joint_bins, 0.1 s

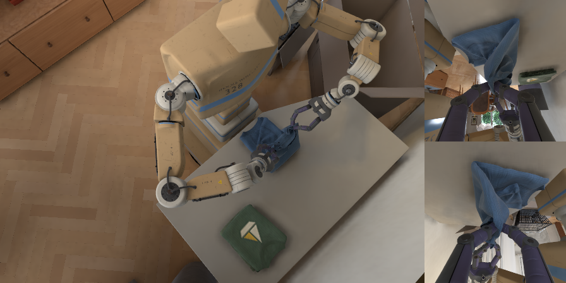R joints 88 43 -81 112 -56 18 -24, 355 -80 877, -10 69 -72, -99 -15 0, 0, tips 0 -3 146, 0 13 147. L joints 79 35 -64 111 -71 14 -23, 348 53 895, -12 -69 -72, 99 -17 0, 0, tips 0 3 145, 0 -13 145. Torso joints 389. Base. Camera 419 -417 1941, -22 17 -96, 65 76 -2

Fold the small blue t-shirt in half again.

127 126 125 127 126 132 117 0 128 128 128 128 128 128 125 129 126 130 128 130 119 0 128 128 128 128 128 128 128 128 128 128
